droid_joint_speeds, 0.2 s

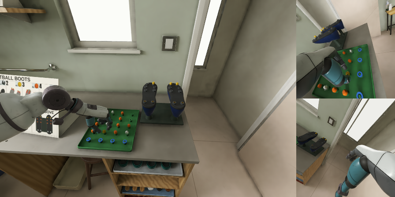R joints 105 82 -17 124 -85 110 -142, 469 -433 469, 0 0 -100, 100 0 0, 119, tips 21 -14 152, 30 130 154, 6 130 155. L joints 86 72 -60 120 91 -55 -20, 616 253 44, 1 -1 -100, -48 88 -1, 12, tips 22 -35 154, 23 -81 155, 9 -54 92. Torso joints 369. Base. Head 3 36. Camera 243 5 514, 81 4 -59, 5 -100 0

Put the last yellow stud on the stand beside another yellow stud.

[0.00, 0.00, 0.00, 0.00, 0.00, 0.00, 0.00, 0.00, 0.000, 0.000, 0.000, 0.000, 0.000, 0.000, 0.000, 0.000, 0.000, -0.05, -0.01, -0.02, -0.02, -0.04, 0.05, -0.02, 0.90, 0.000, 0.000, 0.000, 0.000, 0.000, 0.000, 0.000, 0.000, 0.000, 0.000, 0.000, 0.000, 0.00, 0.00, 0.00]
